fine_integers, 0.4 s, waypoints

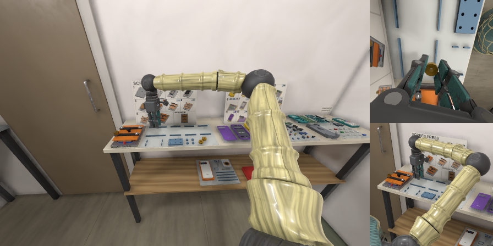R 749 -271 82, -1 0 -100, -71 71 1, 25. Base. Head -35 28. Camera 125 -52 432, 72 -50 -48, -57 -82 0
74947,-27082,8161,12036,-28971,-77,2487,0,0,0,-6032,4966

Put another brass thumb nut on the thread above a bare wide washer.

82099,-20958,8196,15959,-27129,-18,1520,-3,3,0,-6023,4963
